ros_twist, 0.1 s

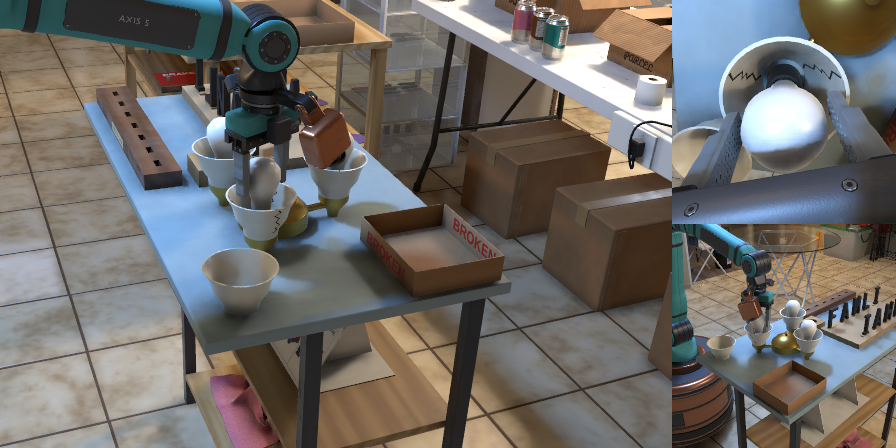R 700 0 135, 0 0 -100, 91 41 0, 68. Camera 261 -1155 726, 39 79 -47, 91 -42 5

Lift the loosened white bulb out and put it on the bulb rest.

twist: {linear: {x: 0.000, y: 0.000, z: 0.000}, angular: {x: 0.00, y: 0.00, z: 0.00}}
gripper: {position: 0.068}
